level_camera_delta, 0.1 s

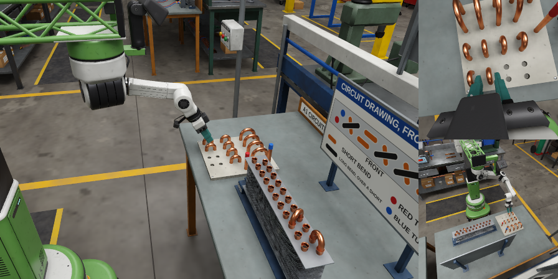R 9 783 1218, 48 87 11, 23 0 -97, 29. Base. Camera 856, 1 55 84, 100 -2 0

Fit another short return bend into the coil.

R501505501500500500500 B500500500
